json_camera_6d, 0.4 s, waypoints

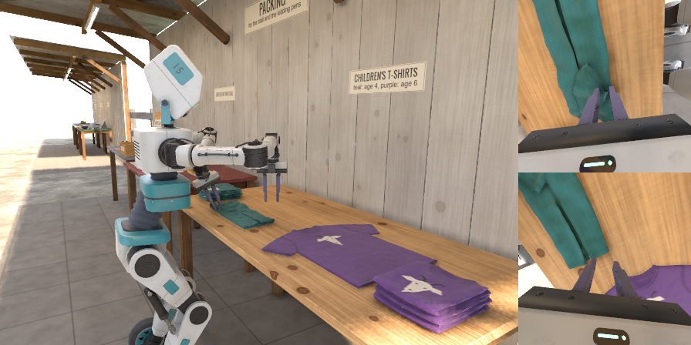R 55 116 1560, 1 98 17, 100 0 -4, 40. L -211 166 1773, 33 88 34, -82 45 -36, 22. Base. Camera 506, 0 -98 -18
{"right": {"position": [0.055, 0.116, 1.560], "rotation": [0.040, -0.173, 0.984, 0.999, 0.000, -0.041], "gripper": 0.040}, "left": {"position": [-0.211, 0.166, 1.773], "rotation": [0.469, 0.165, -0.868, -0.821, 0.445, -0.358], "gripper": 0.022}, "base": [0.000, 0.000, 0.000]}

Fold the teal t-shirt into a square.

{"right": {"position": [0.055, 0.117, 1.560], "rotation": [0.040, -0.173, 0.984, 0.999, 0.001, -0.041], "gripper": 0.040}, "left": {"position": [-0.222, 0.134, 1.768], "rotation": [0.618, 0.105, -0.779, -0.761, 0.331, -0.558], "gripper": 0.022}, "base": [0.000, 0.000, 0.000]}
